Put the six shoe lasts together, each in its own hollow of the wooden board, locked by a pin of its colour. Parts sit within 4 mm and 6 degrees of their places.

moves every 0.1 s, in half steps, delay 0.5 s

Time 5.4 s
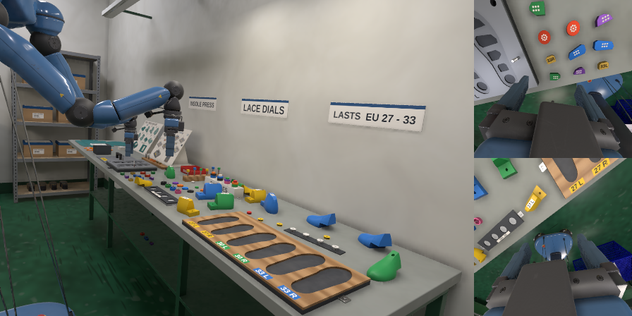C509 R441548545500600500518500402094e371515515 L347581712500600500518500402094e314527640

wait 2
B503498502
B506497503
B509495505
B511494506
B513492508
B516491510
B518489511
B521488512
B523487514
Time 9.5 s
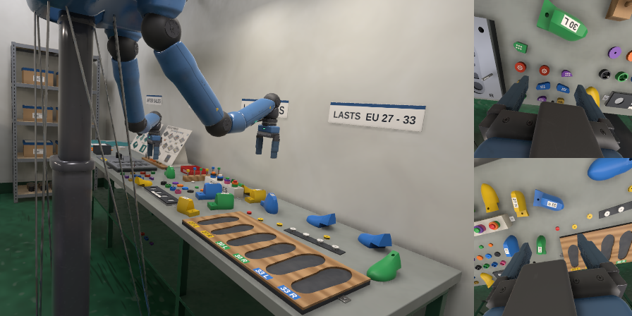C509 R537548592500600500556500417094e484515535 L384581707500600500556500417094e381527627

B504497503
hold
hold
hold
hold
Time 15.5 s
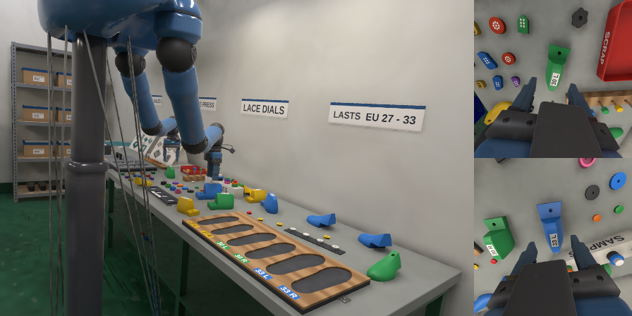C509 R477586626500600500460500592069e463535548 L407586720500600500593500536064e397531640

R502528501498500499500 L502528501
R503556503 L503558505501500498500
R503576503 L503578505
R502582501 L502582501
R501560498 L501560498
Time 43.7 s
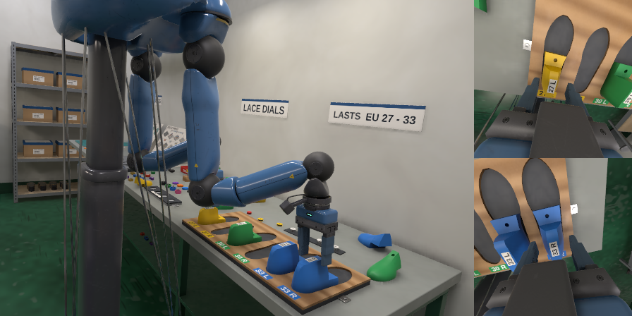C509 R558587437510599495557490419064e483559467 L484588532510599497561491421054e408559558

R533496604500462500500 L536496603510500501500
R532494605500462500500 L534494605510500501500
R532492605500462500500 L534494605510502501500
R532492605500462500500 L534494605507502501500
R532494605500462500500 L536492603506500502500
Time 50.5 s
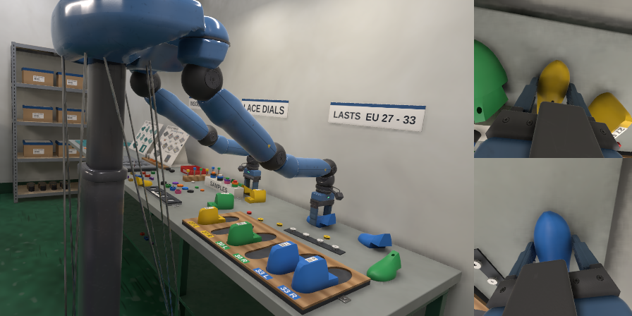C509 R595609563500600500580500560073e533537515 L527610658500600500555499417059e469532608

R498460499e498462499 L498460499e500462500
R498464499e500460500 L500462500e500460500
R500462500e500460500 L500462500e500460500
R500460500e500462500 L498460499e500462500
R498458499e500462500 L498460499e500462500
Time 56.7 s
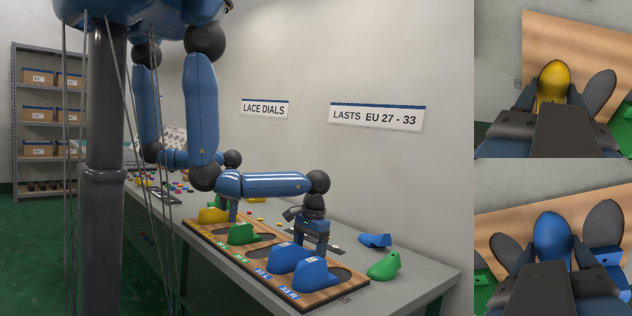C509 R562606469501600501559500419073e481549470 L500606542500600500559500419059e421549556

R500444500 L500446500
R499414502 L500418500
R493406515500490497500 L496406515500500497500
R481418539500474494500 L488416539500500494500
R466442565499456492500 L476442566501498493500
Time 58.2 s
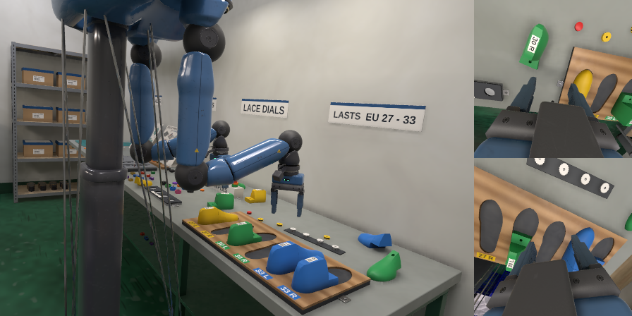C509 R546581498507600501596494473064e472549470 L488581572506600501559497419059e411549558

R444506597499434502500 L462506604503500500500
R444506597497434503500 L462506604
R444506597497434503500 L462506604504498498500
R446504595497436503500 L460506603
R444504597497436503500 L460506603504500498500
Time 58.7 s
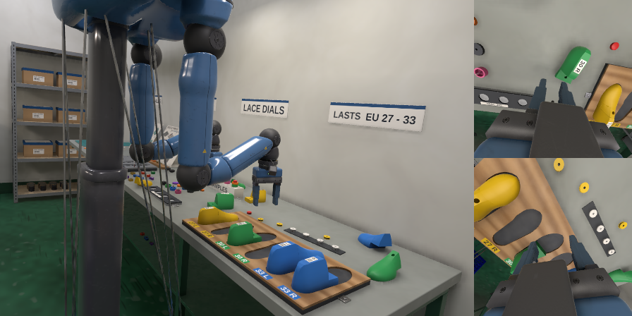C509 R531582524504600503594495534064e474549470 L477582600505600502559499419028e411549558

R444504597497434503500 L460506603
R444504597499434502500 L460506603503500500500
R447504597500436500500 L462504604503500500500
R447504597502436501500 L462504604504500498500
R448506590502440501500 L460504603
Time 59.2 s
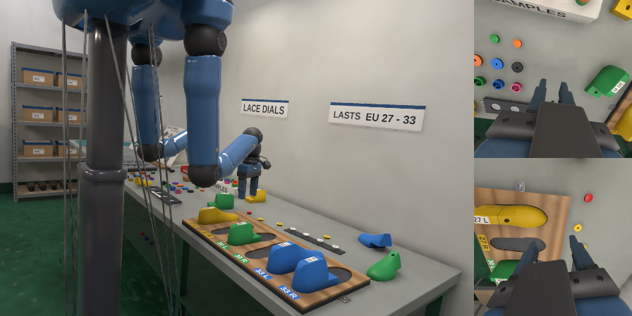C509 R516584550501600501557499582064e480548481 L467584628506600503559499419028e417549565

R454510579502446501500 L460504603
R467514558502460501500 L462502601503500497500
R482516534502478501500 L462502601
R492514512502490501500 L462502601504498498500
R497506503 L463500600
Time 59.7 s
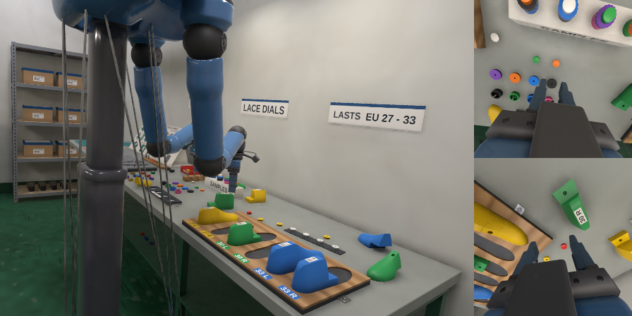C509 R501585576500600499499501600064e482544501 L456585655508600505559499419028e421545581

L464498592503500500500
L467498585
L474500567501500498500
L484500544
L492500522503500500500
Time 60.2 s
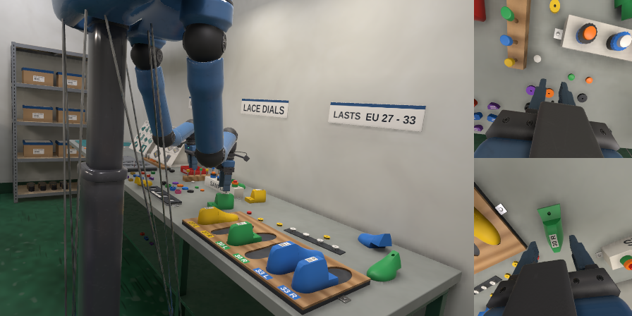C509 R493588590500600500468500595064e481539511 L445586684510599506559499419028e421537602

L498498509
hold
hold
hold
hold
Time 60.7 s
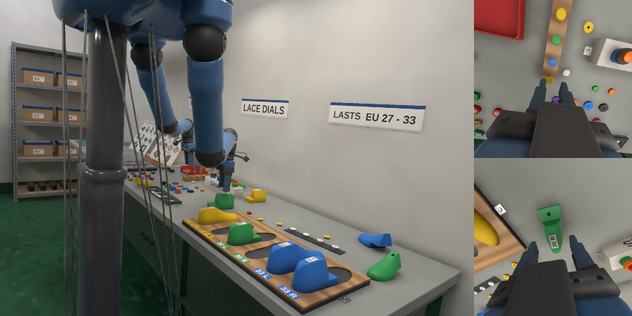C509 R493589590499600500468500595064e481539511 L438586704511599507559499419028e420523620

R502528501500500497500
R503556503 L501504498
R503574503 L503526500
R502578501 L505546504
R501560498 L502542504
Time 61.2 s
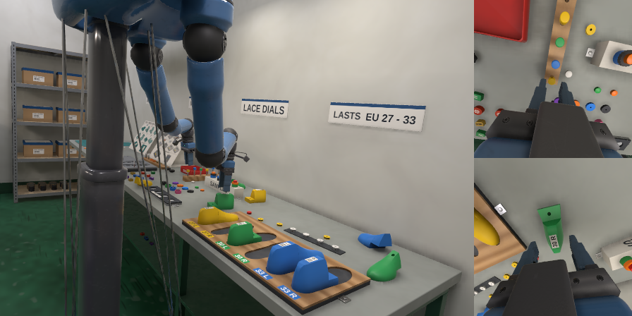C509 R493589590499600500468500595064e481539511 L437586705511599508559500419028e420523621

R500532500 L502528501
R500514500 L500514500
R498506499 L500506500
hold
R500500500
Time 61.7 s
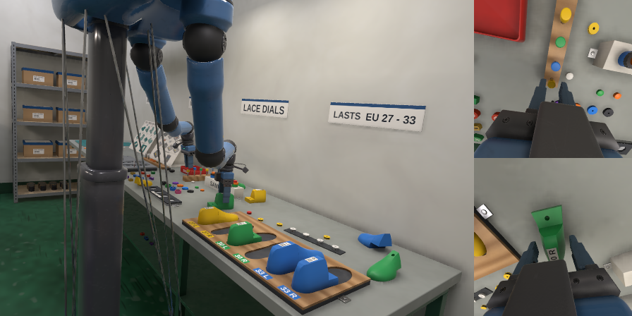C509 R494604590501600499468501595064e481539512 L438592705511599508559500419028e420521622

hold
hold
R500500500500500500460 L498500499500500500472
R500500500500500500460
R500498500500500500460
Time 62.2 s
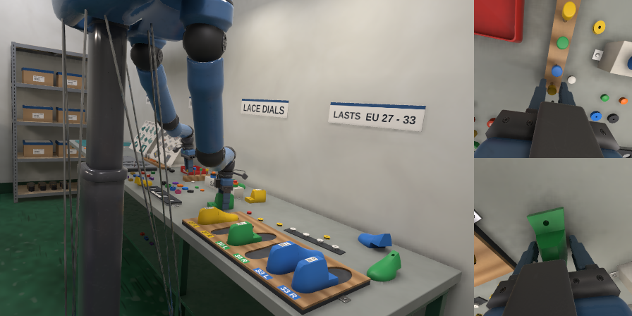C509 R494609590501600500468501595064e481539512 L438596706511599508559500419028e420520624

hold
R500500500500500500460
R500500500500500500490
R501496498500500500490 L500498500
R501482498500500500490 L500492500
R500460500 L501482498
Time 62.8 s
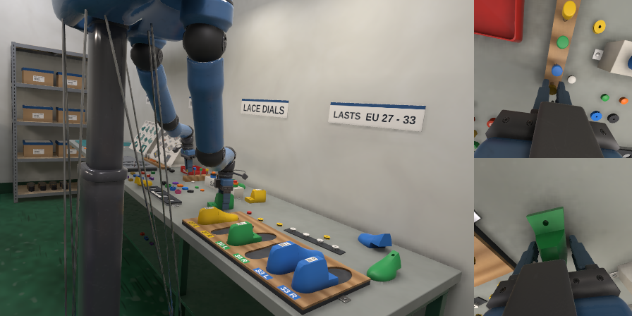C509 R494609590501600500468501595059e481539512 L438596705511599508559500419017e420520623

R498432499 L501470498
R497408497500502500500 L500454500
R499398492500508500500 L498428499
R500404479500518500500 L500408494
R502432454500542500500 L506408471498500499500
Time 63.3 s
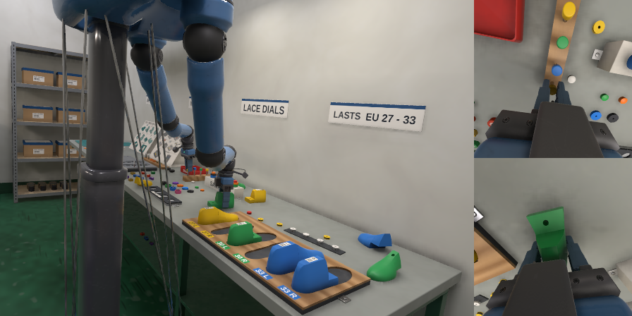C509 R494606590501600500468500595051e481539512 L438595705511599508559500419016e420520623

R503460432500564500500 L511418444
R503482422503572503500 L516446416
R505492420507574501500 L521472397
R505500420507574501500 L522492390
R503502422506572502500 L522502390500500500500
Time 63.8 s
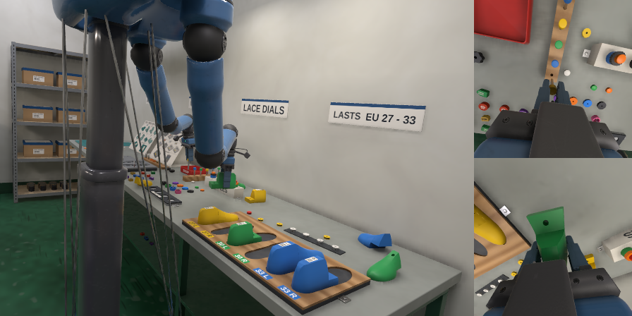C509 R494583587501600501478499598051e481540510 L438577705511599509559500419016e420523621

R504504424503572503500 L521506392503500497500
R504504424503574503500 L522506393505500497500
R502504423502574504500 L523506392508500496500
R503504422502574504500 L523504392507500495500
R503504422500572506500 L522504390504500495500
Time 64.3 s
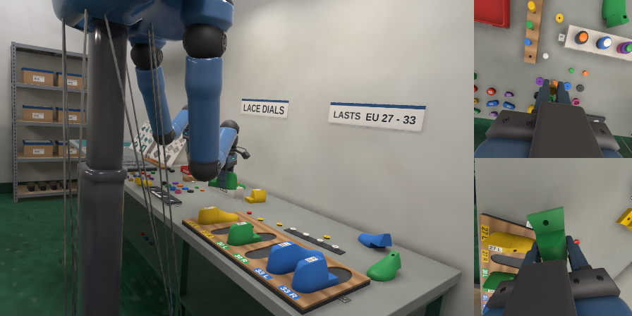C509 R495579566501600505545495589051e479547491 L443567680511599509559500419016e420536604

R503504422499572504500 L522506390
R502504420496574505500 L522506393500500497500
R503504422496574505500 L522506393
R503502422495572503500 L522506390497502497500
R502502420495572503500 L522506390496502499500
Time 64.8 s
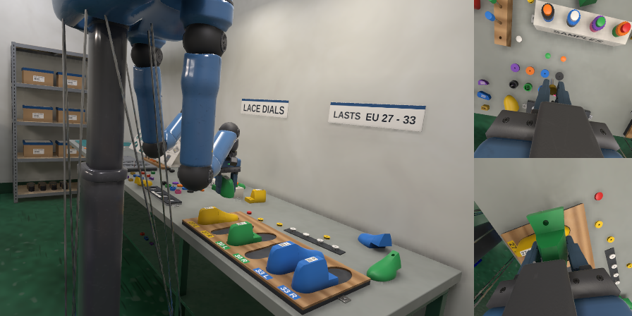C509 R496581545502600507592495539051e475549470 L449568651515598515559504420016e418547577

R502502420495572503500 L522506390494500500500
R502502423496572502500 L522506390492500501500
R501504430497566500500 L522506390490500502500
R502504442499556502500 L522504390492500504500
R502502460500540500500 L522504390
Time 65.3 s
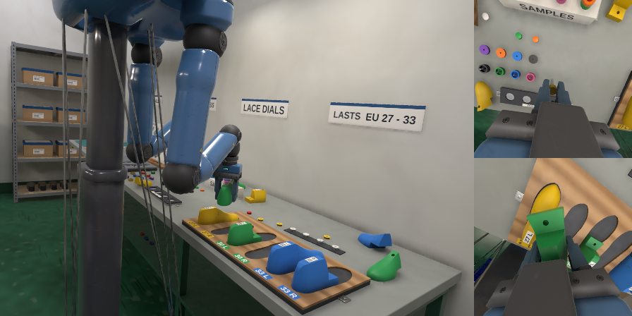C509 R497582523501600502596499471051e467547453 L455569621516598515559503419016e409549554

R499502476500524500500 L522504393496500502500
R499500489 L519506403
R500500497500502500500 L517506418
L513506441
R502498501 L510506464
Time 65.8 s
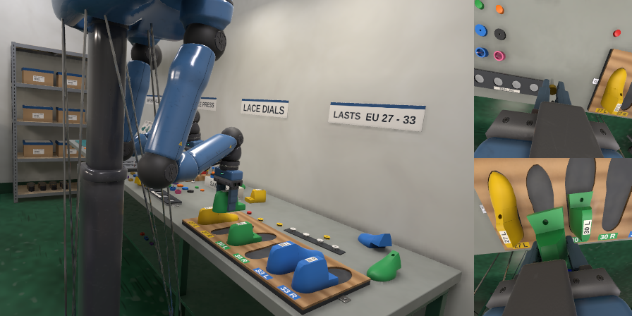C509 R498583504500600500562500421051e455542440 L461570590514599510559500419016e394547545

L504504483
R500498500
hold
hold
B500497500
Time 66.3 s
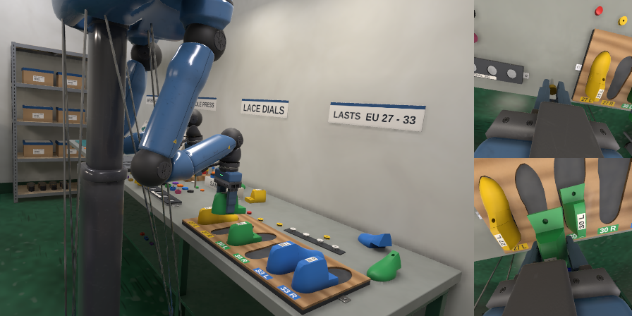C509 R498584502500600500556500417051e451540439 L465571569513599509559499419016e385545554

B502488500
B504475500
R504500495500500500500 B506463500
B507454500
B508449499
B508449499
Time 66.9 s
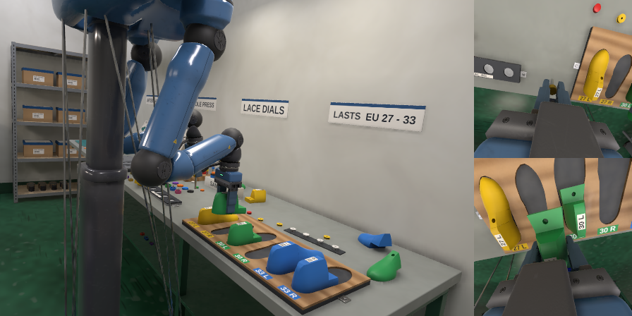C509 R498584502500600500556500417051e451540439 L465572567513599508559499419016e385545554

R500498500 B507452500
B506459500
B505469500
B503482500
hold
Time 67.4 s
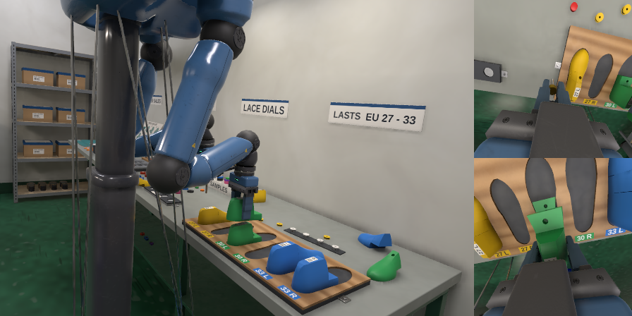C509 R513584487500600500556500417051e466540424 L480572553513599508559499419016e400545540

hold
hold
hold
hold
hold
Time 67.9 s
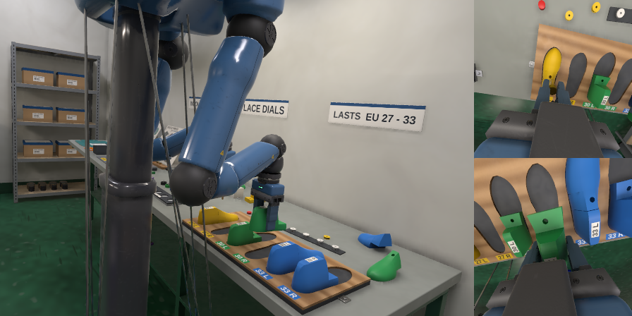C509 R527584472500600500556500417051e481540409 L495572538513599509559500419016e414545525

R503522497 L501520498500500503500 B500500500
R499548502502500501500 L496538505500500506500
R495564506 L492528506
R496564505 L496510505
R497542500
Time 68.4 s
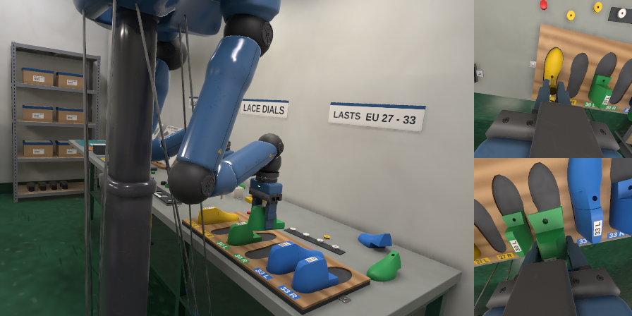C509 R526584473500600499556499417051e480540410 L494572539513599508559499419016e414545526

L501498498
hold
R501498498
R500498500
hold
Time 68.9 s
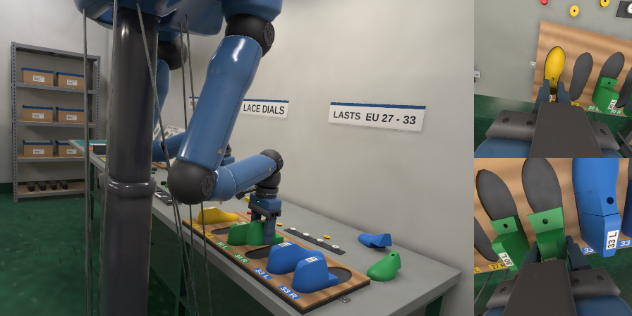C509 R526597474500600500556500417051e480540409 L494577539511599508559500419016e413545525

hold
hold
hold
hold
hold
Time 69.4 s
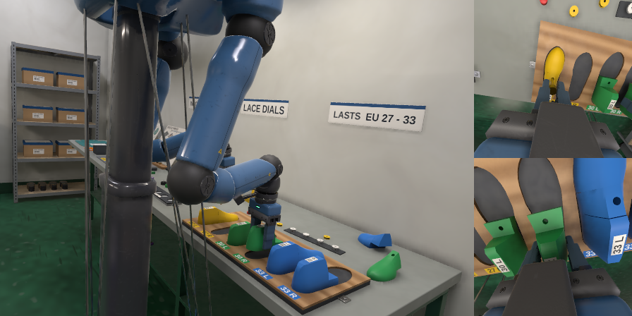C509 R526599473500600500556501417051e480540408 L494577539511599509559501419016e413545525

L497512495500500497500
L493522489
L496520492
L500514497498502499500
L500512500
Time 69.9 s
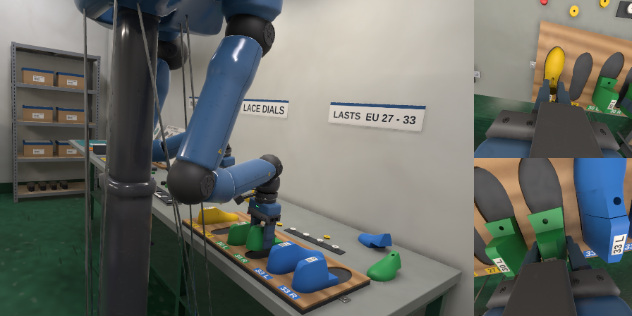C509 R526599473500600500556500417051e480540408 L494577539511599509559501419016e413545525

L500512500
L500512500
L500510500
hold
hold
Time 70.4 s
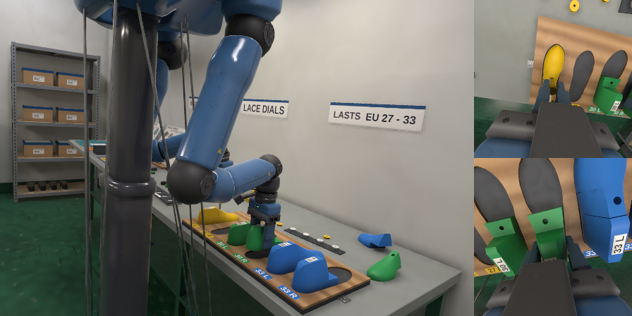C509 R526599473500600500556500417051e480540408 L493581538512599508559499419016e409544525

hold
R503514500499498502500 L500512500
R504528498 L500524500
R503524500502500501500 L500526500
R502516501 L500522500
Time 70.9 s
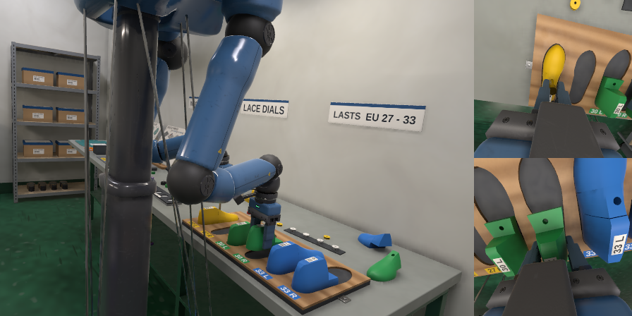C509 R526599473500600500556500417051e480540408 L493584538512599508559499419016e408543525

R500512500 L500520500
R500510500 L500518500
R498508499 L500514500
R497504497 L500510500
R497502497 L500506500
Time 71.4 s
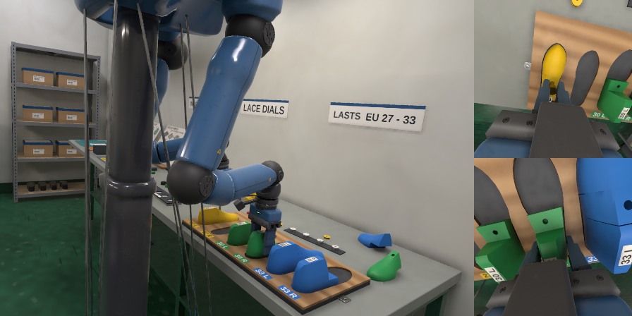C509 R527603473498600500556501417051e479540410 L493589538512599508559499419016e408543525

hold
hold
R498504499500500500510 L500500500500500500512
R498504499500500500507
hold
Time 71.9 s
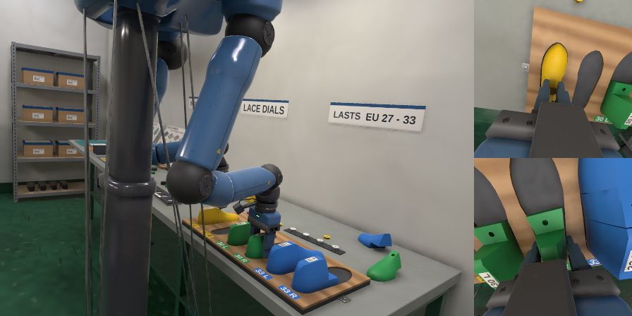C509 R527606473499600500556501417051e479540409 L493593538512599508559499419016e407543525

hold
hold
R500500500
R500496500 L500496500
R500482500 L500482500
R500460500 L502464504500496500530
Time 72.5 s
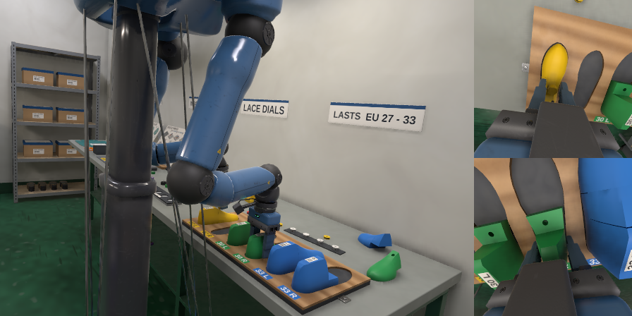C509 R527606473499600500556500417051e479540409 L493593538512599508559499419028e407543525

R500428500 L512450523497478500500
R506408502500498500528 L519446545493458499500
R530412514499490502500 L528458563491442498500
R559430529500482500500 L535474574491432498500
R584454540504474495500 L536484578490428499500
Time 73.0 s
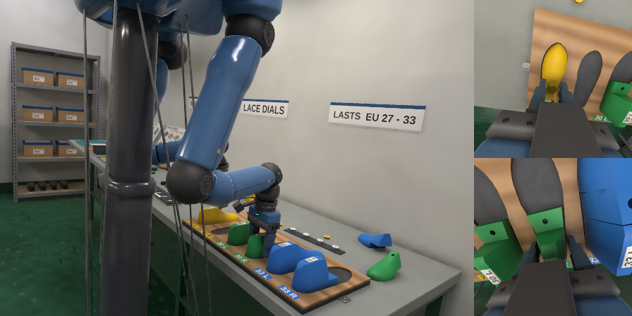C509 R527603473499600500556501417058e479540409 L493591538512599508559499419028e407543525

R598476546506470490500 L538488579493428499500
R602486547507468488500 L536490578494428498500
R600486545505468488500 L535488576493428496500
R599484544503468490500 L535484576495430493500
R600484545499468492500 L535484576496430492500
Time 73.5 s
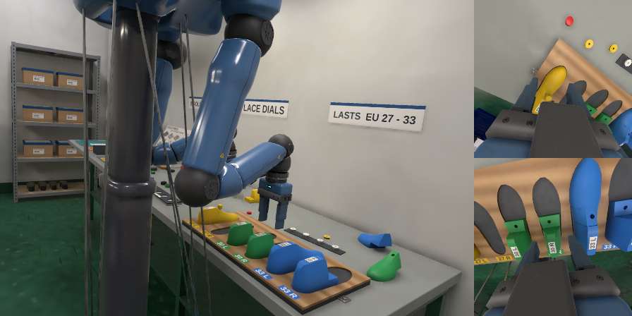C509 R535582477500600501564501423068e482543417 L500580553511599506590493457058e421547522

R600484545498468493500 L535484576496428492500
R599484544498468493500 L535484579495428493500
R599484544497468495500 L535484579494428495500
R599482544497468497500 L535484576494428495500
R597482543494468500500 L535484576494428498500
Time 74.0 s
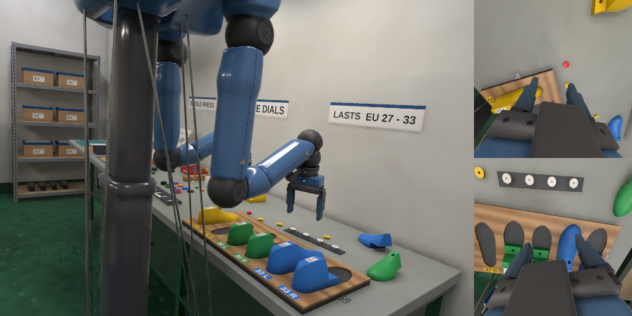C509 R563578489507599507584498446086e498549437 L510576574510599506596489524058e441549529

R596484541492468504500 L535486576493430499500
R594484540491470508500 L533486575492430501500
R593486542490470512500 L533488575490428502500
R593488542492468509500 L532490574488428505500
R596490541497468503500 L532492571488430508500
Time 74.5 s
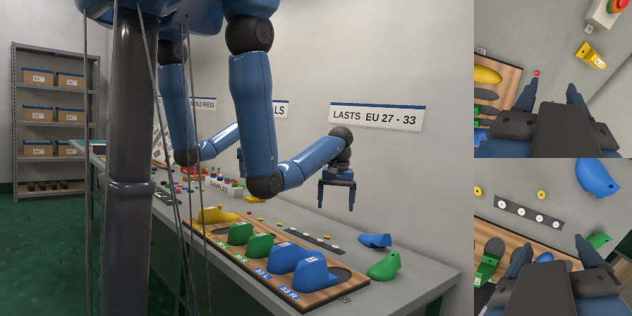C509 R591574502508599507597494475086e522546454 L520572596511599507558488580058e457547542

R587492539500472500500 L528492566493438505500
R574494533501476498500 L523494556497446503500
R552498523500482497500 L516496537499462502500
R531498513500490497500 L509496523500476500500
R513500506501496498500 L504498511
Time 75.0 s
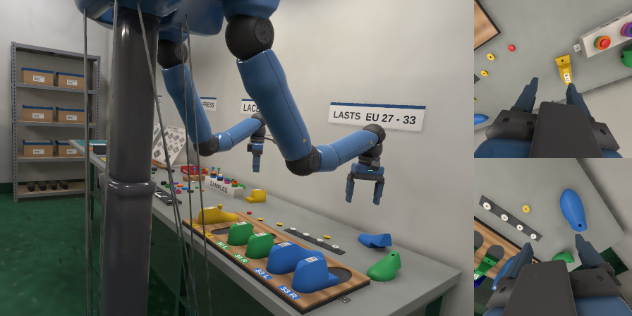C509 R617570513499600499600501505086e549531470 L529569617503600502494498600058e472537560

hold
L500498497503500500500
hold
L500500500500500500500
hold
